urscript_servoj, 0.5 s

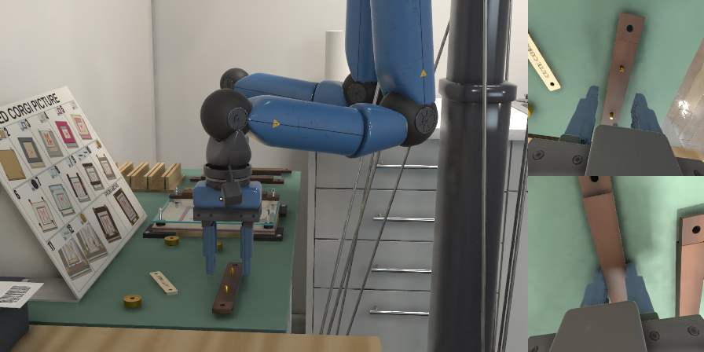R joints 24 -8 104 0 -97 -22, 362 -339 14, -1 0 -100, -3 -100 0, 25. L joints 31 -16 116 0 -101 -121, 300 349 44, 0 0 -100, -100 0 0, 42. Torso joints 739. Base. Camera 176 1348 418, 7 -97 -23, -100 -7 0
servoj([0.4110, -0.1315, 1.8144, -0.0023, -1.6895, -0.3849]) # right
rq_move(188) # right
servoj([0.5437, -0.2722, 2.0318, -0.0034, -1.7607, -2.1147]) # left
rq_move(141) # left
set_torso([0.739])
set_base([0.000, 0.000, 0.0000])

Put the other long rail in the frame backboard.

servoj([0.3956, -0.1322, 1.9257, -0.0024, -1.8002, -0.3697]) # right
rq_move(212) # right
servoj([0.5448, -0.2723, 2.0315, -0.0031, -1.7603, -2.1157]) # left
